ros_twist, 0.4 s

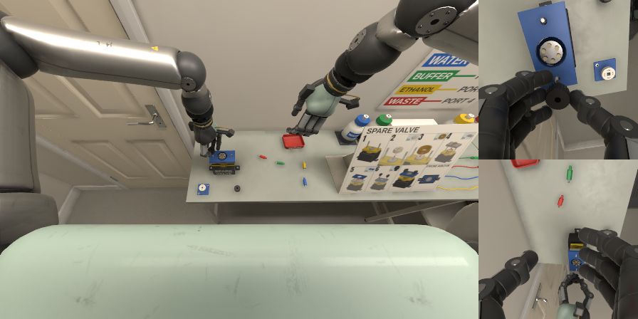R 467 -177 314, 20 24 -95, -98 3 -19, 44, tips 0 -32 145, 23 30 146, 0 30 146, -23 30 146. L 462 109 165, -1 0 -100, -96 27 1, 22, tips 0 20 145, 23 -15 146, 0 -20 147, -23 -13 145. Base. Head 0 60. Camera 122 -1 680, 50 0 -87, 0 -100 0

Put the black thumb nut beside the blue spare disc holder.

right_twist: {linear: {x: 0.000, y: 0.000, z: 0.000}, angular: {x: 0.00, y: 0.00, z: 0.00}}
right_gripper: {position: 0.045}
right_thumb: {thumb_x: 0.000, thumb_y: 0.000, thumb_z: 0.000}
right_index: {index_x: 0.000, index_y: 0.000, index_z: 0.000}
right_middle: {middle_x: 0.000, middle_y: 0.000, middle_z: 0.000}
right_ring: {ring_x: 0.000, ring_y: 0.000, ring_z: 0.000}
left_twist: {linear: {x: -0.086, y: -0.022, z: -0.004}, angular: {x: 0.00, y: 0.00, z: -1.75}}
left_gripper: {position: 0.007}
left_thumb: {thumb_x: 0.000, thumb_y: -0.005, thumb_z: -0.001}
left_index: {index_x: 0.000, index_y: 0.000, index_z: 0.000}
left_middle: {middle_x: 0.000, middle_y: 0.000, middle_z: 0.000}
left_ring: {ring_x: 0.000, ring_y: 0.000, ring_z: 0.000}
cmd_vel: {linear: {x: 0.000, y: 0.000}, angular: {z: 0.000}}
head: {pan: 0.00, tilt: 0.00}
